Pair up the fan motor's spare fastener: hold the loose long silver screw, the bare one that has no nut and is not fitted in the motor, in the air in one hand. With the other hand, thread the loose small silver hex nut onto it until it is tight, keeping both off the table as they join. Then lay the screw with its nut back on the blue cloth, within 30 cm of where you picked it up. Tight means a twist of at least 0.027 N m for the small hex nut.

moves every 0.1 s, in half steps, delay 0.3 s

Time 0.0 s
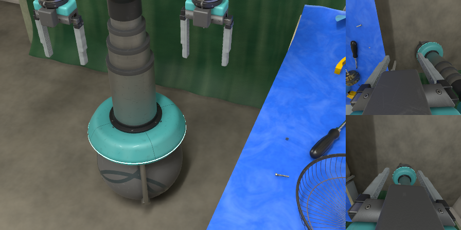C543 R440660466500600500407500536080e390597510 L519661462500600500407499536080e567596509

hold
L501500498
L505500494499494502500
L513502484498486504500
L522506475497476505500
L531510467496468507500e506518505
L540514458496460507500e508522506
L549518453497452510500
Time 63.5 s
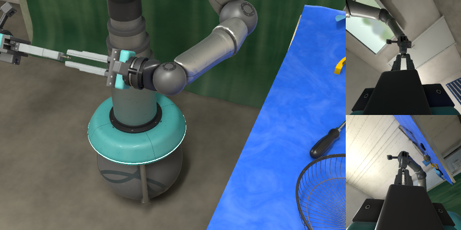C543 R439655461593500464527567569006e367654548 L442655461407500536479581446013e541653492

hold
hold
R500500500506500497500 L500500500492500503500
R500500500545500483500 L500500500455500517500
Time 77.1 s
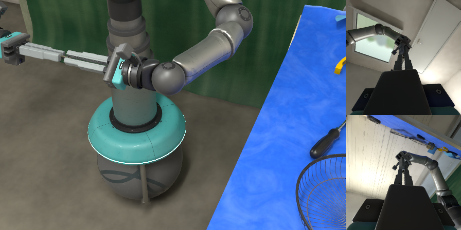C543 R439655461593500464536507593006e364649547 L442655461407500536465528410006e537658495

R498500499611500456500 L497500501387502543500
R499498497612500459500 L499500502387502543500
R501498498612500459500e489460487 L499500502388502541500
R500500500612502459500 L499500502388502541500
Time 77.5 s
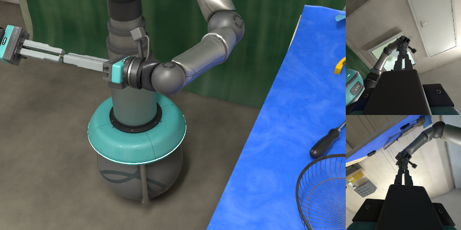C543 R439655461593499464524428565006e361643545 L442656461407500536470444423006e532664497

R500500500612500459500 L499500502388502541500
R501500498610500458500 L499500502390502542500e481512506
R501498498610500458500 L499500502387502543500
R501498498612500459500 L499500502387502543500
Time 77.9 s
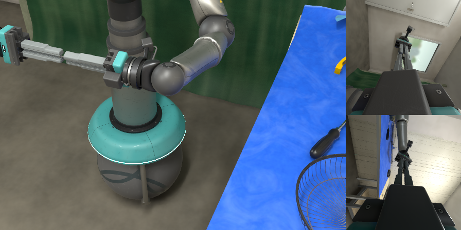C543 R439655461593500464496401490006e359636542 L441656461407500536496401490006e526668499

R500498500612500459500 L498500504387502543500
R501500498612500459500 L499500502390502542500
R501500498611500456500 L499500502390502542500
R501500498611500456500e504470484 L499500502387500543500
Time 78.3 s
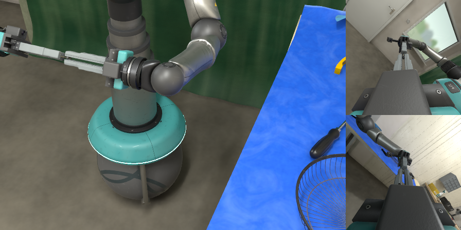C543 R439655461593500464470444422006e359629540 L441656461407500536525428565006e522670500

R500500500612500459500 L499500502387500543500
R501500498612500459500 L499500502390502542500
R501502498612500459500 L499500502387502543500
R502502501610500458500e507470481 L499500502387500543500
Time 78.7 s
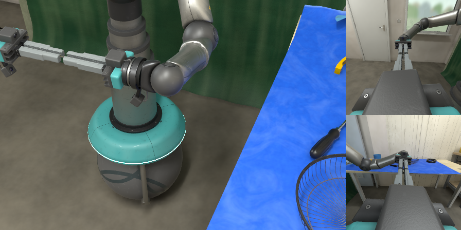C543 R439655461593500464465528410006e359623537 L441656461407500536536507593006e517672502

R502500501604500462500 L499500502396500540500e489506503
R502500501566500473500 L498500499434502527500
R503498499523500490500 L498498499
L499502502496500500500
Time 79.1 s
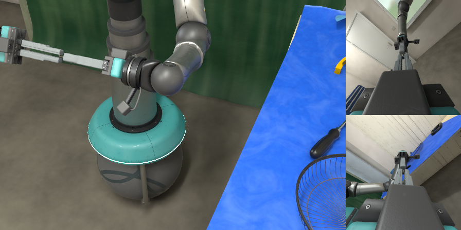C543 R439655461593500464485591462006e361617533 L441656461407500536521580555006e513674503

R502500501
hold
R500500500500500500500 L498500499502500501510
L498500499502500501507
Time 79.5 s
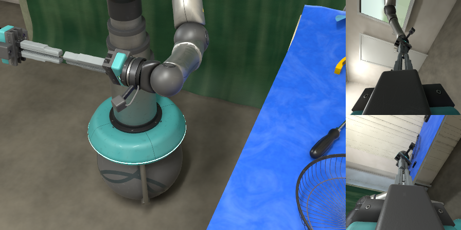C543 R439655460593500464493598481006e361616533 L441656461407501536515591538006e513673502

hold
L500500500
R500500500494500503500 L500500500506500497500
R500500500455500517500 L500500500545500483500
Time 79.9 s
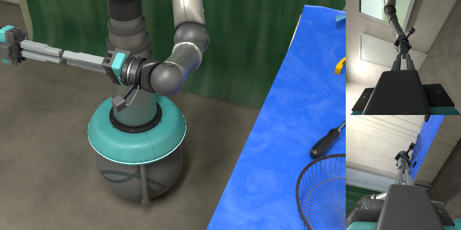C543 R439655460593500464493598481006e361616533 L441656461407500536515591539013e513673502

R500500500413500533500 L500500500585500467500
R500500500393500541500 L500500500607498459500
R500498500390500542500 L502500501611498456500
R500500500390500542500 L503500499610500458500
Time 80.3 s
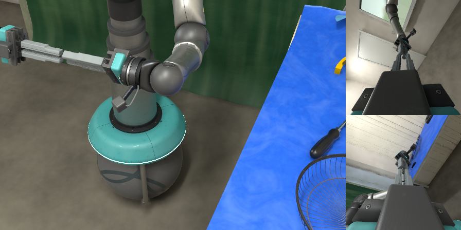C543 R439655461593500464485590460006e360619534 L441656461407500536522579557013e514673502

R500500500390500542500 L500500500612500459500
R500500500390500542500e497526514 L498498499612498459500
R499500502390500542500 L500500500613500457500
R502500501390500542500 L501500498611500456500
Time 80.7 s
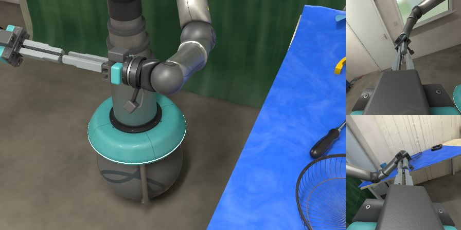C543 R439655461593500464465525410006e359625538 L441656461407500536536505593013e519672501

R500500500388500541500 L501500498610500458500
R500500500388500541500e501526512 L502500501612498459500
R500500500390500542500 L500500500613498457500
R502500501390500542500 L500500500613500457500
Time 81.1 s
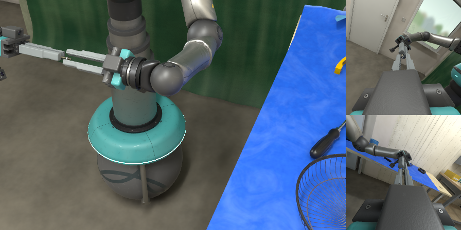C543 R439655461593500464471442424006e359632541 L441656461407500536524426563013e523669500

R500500500387500543500 L500498500612500459500
R500502500390500542500 L500500500610498458500
R500502500390500542500 L501498498610498458500e528476490
R500500500388500541500 L501498498612500459500
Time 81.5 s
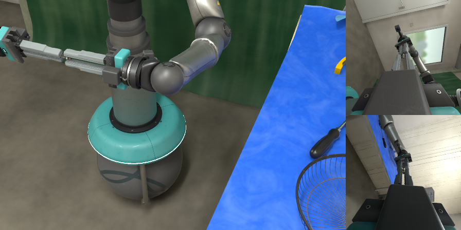C543 R439655461593500464497400492006e360638543 L441656461407500536495401487013e528667499

R500500500388500541500 L501500498612500459500
R501500498390500542500e510526507 L500500500612498459500
R501500498390500542500 L502500501612498459500
R500500500390500542500 L502500501612500459500
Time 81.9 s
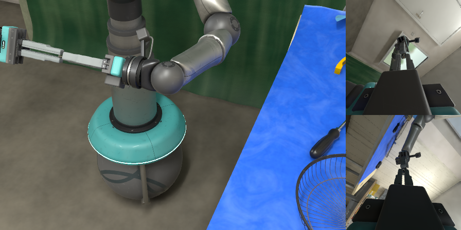C543 R439655461593500464526430566006e362645546 L441655461407500536469446421013e533662496

R498500499390500542500 L501500498612500459500
R500498500387500543500e515524506 L501500498610498458500
R501500498396500540500 L501500498604498460500
R500500500435500525500 L500500500565500475500
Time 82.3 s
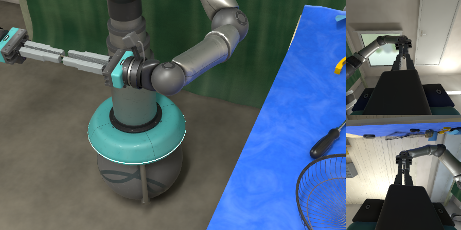C543 R439655461593500464536509593006e365651547 L441655461407500536465530411013e537658494

L500500500525500491500
R500500500496500500500
R500500500500500500500 L500500500
R500500500 L500502500499500502487
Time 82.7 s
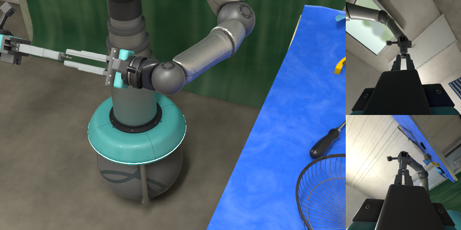C543 R439655460593500464527567570006e367654548 L441655461407500536479581445013e539654493

hold
L500500500
hold
R500500500506500497500 L500500500492500503500
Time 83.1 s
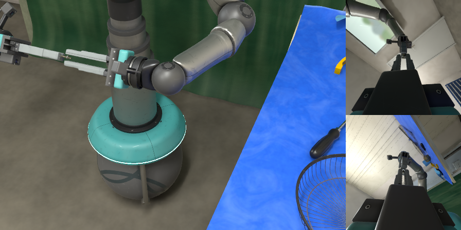C543 R439655461593500464527567569006e367654548 L441655461407499536479581446009e539654493

R500500500545500483500 L500500500453500516500
R500500500587498467500 L500500500414500532500
R499500502607498459500 L497500501394502539500e487520507
R500500500610500458500 L499500502388502541500
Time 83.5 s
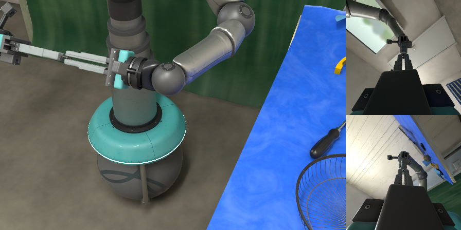C543 R439655460593500464529562573006e366653548 L442655461407500536477577441006e539655494

R502498501610500458500e481464493 L499500502388502541500
R502500501612500459500 L499500502388502541500
R500500500612500459500 L498502504388502541500
R500500500612500459500 L498502504387502543500
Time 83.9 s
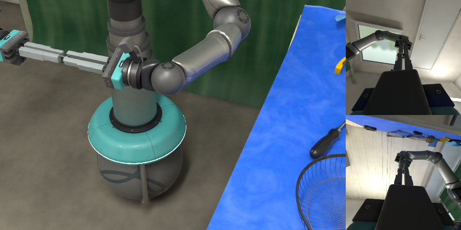C543 R439655461593500464535485592006e363647546 L442655461407500536464506407006e536660495

R501500498610500458500 L498500504390502542500
R499500497612502459500 L498500504388502541500
R499500497612502459500 L498500504388502541500
R499498497612500459500e493464487 L498500504387504543500
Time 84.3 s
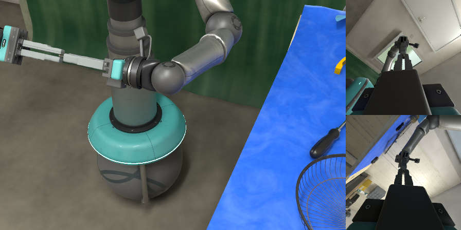C543 R439655461593500465518415549006e361641544 L441655461407500536476427436006e531665498

R499500497612500459500 L498500504387504543500
R499500497610500458500 L498500504390502542500
R501500498612502459500 L498500504390502542500
R501500498612502459500 L498500504387502543500e482510504
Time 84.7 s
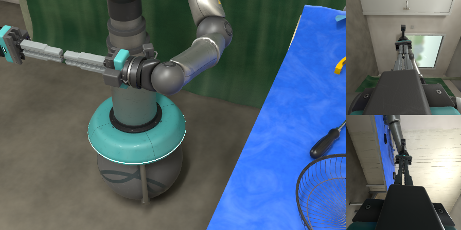C543 R439655461593500464488405470006e359634542 L441656461407500536504401511006e525669500

R501500498612500459500e500464482 L499500502387502543500
R501500498611500456500 L499500502387502543500
R502500496612500459500 L497500501387502543500
R501500498610500458500 L499500502389502544500
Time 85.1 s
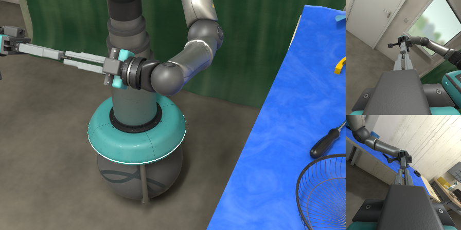C543 R439655461593500464466464413006e359628539 L441656461407500536530445578006e521671501

R503500499610500458500 L499498502389500544500
R501500498611500456500e508468480 L497500501389500544500
R502500501613498457500 L497500501388500541500
R503500499604498462500 L498500499396500540500
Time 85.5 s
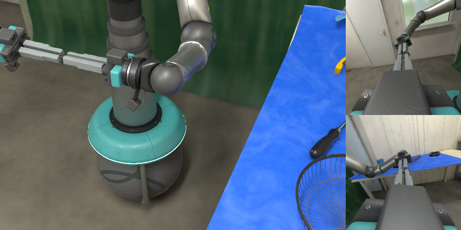C543 R439655461593500463468548418006e359622536 L441656461407500536535528589006e516673502

R502500501565500475500 L500498500432500526500
R502500501525500491500 L500500500475500509500
hold
hold
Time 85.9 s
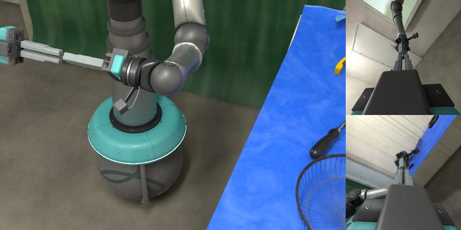C543 R439655460593500464490597476006e361617533 L441656461407500536516589543006e512674502

L498500499500500500510
L497500501500500500507
hold
L500500500
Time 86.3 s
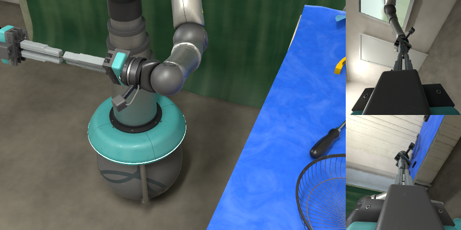C543 R439655460593500464492598481006e361616533 L441656461407500536515591538007e512674502

R500500500492500503500 L500500500508500497500
R500500500455500517500 L500500500545500483500
R500498500414500532500 L500500500587500467500
R500500500393500541500 L502500501607500459500
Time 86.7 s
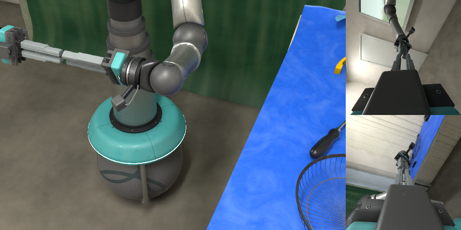C543 R439655461593500464492598480006e361617533 L441656461407500536515591539013e512674502

R500500500390500542500e493526517 L501500498610500458500
R500500500390500542500 L500500500610500458500
R500500500390500542500 L500498500611498456500
R500500500390500542500 L502500501613498457500
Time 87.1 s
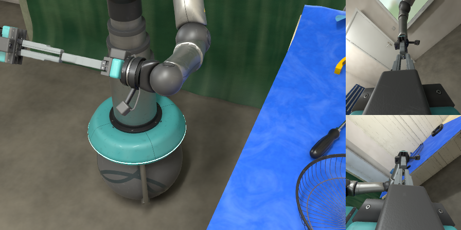C543 R439655460593500464472564428006e360622536 L441656461407500536532546583013e516673502

R499498502388500541500e498526512 L501500498612498459500
R501500503388500541500 L500500500612500459500
R502500501390500542500 L500498500610500458500e528486490
R500500500389500544500 L501498498611500456500
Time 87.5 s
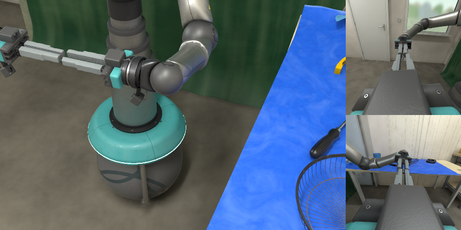C543 R439654461593500464465482408006e359628539 L441656461407500536533462586013e520671501

R500500500388500541500 L501500498612500459500
R500502500388500541500 L500500500612498459500
R500502500390500542500e506530510 L500500500613498457500
R500500500390500542500 L500500500613500457500
